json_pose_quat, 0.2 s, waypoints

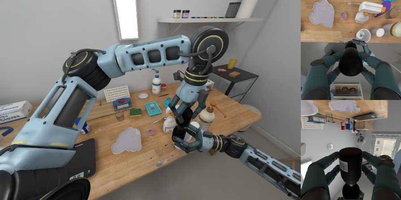R 408 15 217, -17 98 0, -98 -17 0, 46, tips 18 -31 131, 19 31 131, -19 31 131, -19 -31 131. L 408 17 353, 1 0 -100, 71 -71 0, 32, tips 18 24 130, 19 -24 131, -19 -25 130, -19 25 131. Base. Head 23 39. Camera 133 33 619, 71 30 -63, 39 -92 0
{"right": {"position": [0.408, 0.015, 0.217], "rotation": [0.454, -0.541, 0.455, 0.542], "gripper": 0.046, "thumb": [0.018, -0.031, 0.131], "index": [0.019, 0.031, 0.131], "middle": [-0.019, 0.031, 0.131], "ring": [-0.019, -0.031, 0.131]}, "left": {"position": [0.408, 0.017, 0.353], "rotation": [0.002, 0.923, 0.384, 0.003], "gripper": 0.032, "thumb": [0.018, 0.024, 0.130], "index": [0.019, -0.024, 0.131], "middle": [-0.019, -0.025, 0.130], "ring": [-0.019, 0.025, 0.131]}, "base": [0.000, 0.000, 0.000], "head": [0.400, 0.681]}

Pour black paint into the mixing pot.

{"right": {"rotation": [0.454, -0.541, 0.455, 0.543], "gripper": 0.031, "thumb": [0.018, -0.026, 0.131], "index": [0.019, 0.023, 0.130], "middle": [-0.019, 0.024, 0.130], "ring": [-0.019, -0.023, 0.130]}, "left": {"gripper": 0.017, "thumb": [0.017, 0.001, 0.122], "index": [0.023, 0.013, 0.112], "middle": [-0.015, 0.013, 0.111], "ring": [-0.015, -0.013, 0.111]}, "head": [0.399, 0.681]}
